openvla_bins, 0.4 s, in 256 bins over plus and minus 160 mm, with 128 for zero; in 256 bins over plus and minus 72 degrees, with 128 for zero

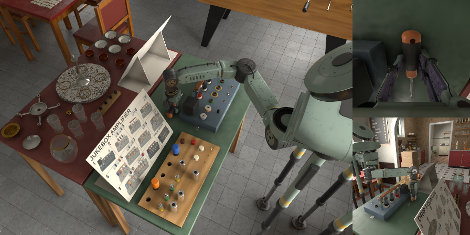R -18 -49 1527, 4 56 83, -91 -32 27, 31. Base. Camera 1189, -2 -61 -79

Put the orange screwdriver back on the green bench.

128 127 127 128 128 128 97 128 128 128
